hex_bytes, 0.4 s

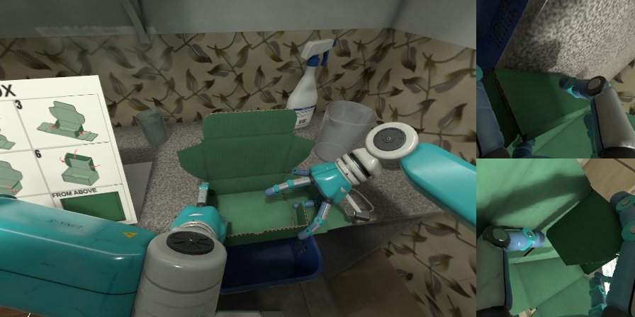R 118 357 216, -70 71 -9, -70 -71 -7, 83, tips 0 -24 118, 73 0 120, 0 73 124, -65 0 122. L -71 342 174, -11 74 66, -99 -12 -2, 16, tips 0 15 123, 96 0 108, 0 -15 124, -60 0 123. Base. Head 0 45. Camera 383, 0 71 71, 100 0 0

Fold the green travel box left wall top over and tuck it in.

80080080080080080047B800800800800800800800800800800800800800800800800800800C318008377FC800800800800736813800800800800800800800800
